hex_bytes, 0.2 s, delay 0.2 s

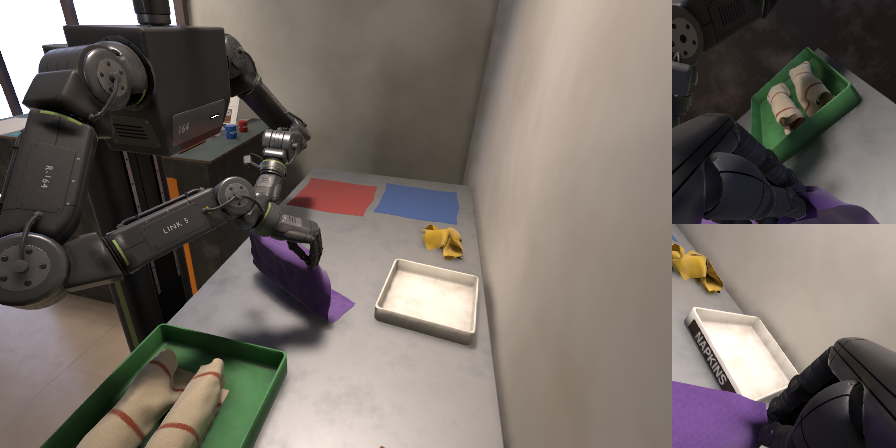R -37 420 628, 27 96 4, 95 -27 14, 0, tips 14 31 104, 19 39 104, 4 32 102, -10 38 103, -23 40 92. L -167 420 767, -3 98 -19, 17 19 97, 0, tips 12 -36 106, 18 -46 107, 5 -45 108, -11 -38 102, -23 -40 92. Base. Camera 1383, 1 48 88, 100 -3 0

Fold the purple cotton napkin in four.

79B75585E8497F8815FFF80080080080080080080080080080080080080080080086D7978947C97FD801FFF800800800800800800800800800800800800800800800800800800
